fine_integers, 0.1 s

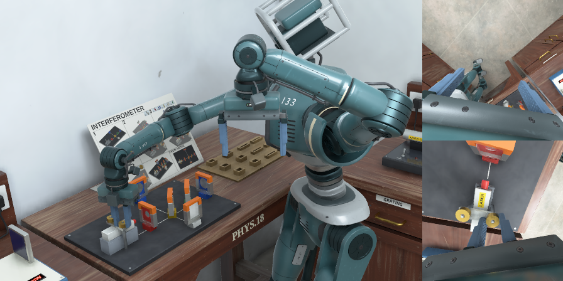R 588 -103 956, 0 0 -100, -80 60 0, 26. L 360 378 1329, 0 1 -100, 89 -46 0, 110. Base. Camera 794 1427 1824, -29 -88 -38, -94 33 -7
58832,-10274,95558,-14021,28110,-24,2602,36027,37802,132908,-26818,-16238,-123,11000,0,0,0

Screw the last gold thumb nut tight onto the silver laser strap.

58878,-10296,95732,-14011,28061,87,3942,36022,37801,132905,-26818,-16238,-124,11000,2,0,-1
